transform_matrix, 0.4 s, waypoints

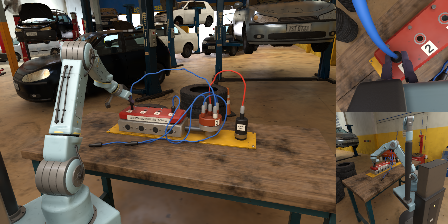R 611 283 170, 69 -13 -71, -18 -98 0, 19. Base. Camera -201 -666 529, 72 61 -33, 63 -78 -5
matrix: 0.698 -0.181 0.693 0.611 -0.125 -0.984 -0.130 0.283 0.705 0.004 -0.709 0.170; gripper: 0.019
base: 0.000 0.000 0.000

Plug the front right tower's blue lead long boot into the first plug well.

matrix: 0.700 -0.182 0.691 0.611 -0.125 -0.983 -0.133 0.282 0.703 0.007 -0.711 0.167; gripper: 0.000
